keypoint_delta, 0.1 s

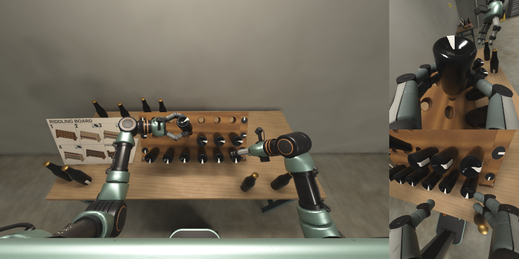R 211 572 321, -35 86 37, 93 26 26, 74, tips 0 -46 146, 12 45 146, -12 45 146. L -46 515 427, 95 23 22, 13 36 -92, 47, tips 0 32 145, 12 -32 147, -12 -33 147. Base. Head 0 52. Camera 862, 0 78 62, 100 0 0

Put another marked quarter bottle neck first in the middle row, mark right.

R514521485544539466536503483i500500500m500500500 L502522484482533510504522472t500467487i500527492m500528492 B500500500 E499500
